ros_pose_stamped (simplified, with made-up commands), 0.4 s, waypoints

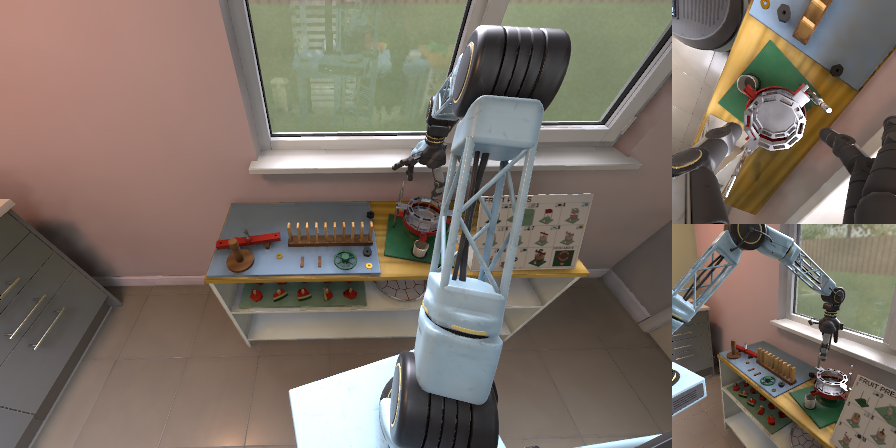R 706 -354 279, 0 0 -100, 97 23 0, 106, tips 0 -70 176, 30 124 157, 0 60 178, -30 125 157. Camera 17 181 919, 66 -19 -72, -28 -96 0
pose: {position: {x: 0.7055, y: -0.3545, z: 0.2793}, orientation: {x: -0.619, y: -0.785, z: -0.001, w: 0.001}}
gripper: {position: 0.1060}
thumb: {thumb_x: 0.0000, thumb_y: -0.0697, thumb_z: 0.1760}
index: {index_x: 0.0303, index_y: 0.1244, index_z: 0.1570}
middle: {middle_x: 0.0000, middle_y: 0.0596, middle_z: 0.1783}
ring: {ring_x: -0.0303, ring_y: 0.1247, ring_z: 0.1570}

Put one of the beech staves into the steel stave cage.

pose: {position: {x: 0.7165, y: -0.2941, z: 0.2987}, orientation: {x: -0.568, y: -0.823, z: 0.004, w: 0.001}}
gripper: {position: 0.0761}
thumb: {thumb_x: 0.0000, thumb_y: -0.0564, thumb_z: 0.1759}
index: {index_x: 0.0303, index_y: 0.1248, index_z: 0.1567}
middle: {middle_x: 0.0000, middle_y: 0.0409, middle_z: 0.1783}
ring: {ring_x: -0.0303, ring_y: 0.1247, ring_z: 0.1572}
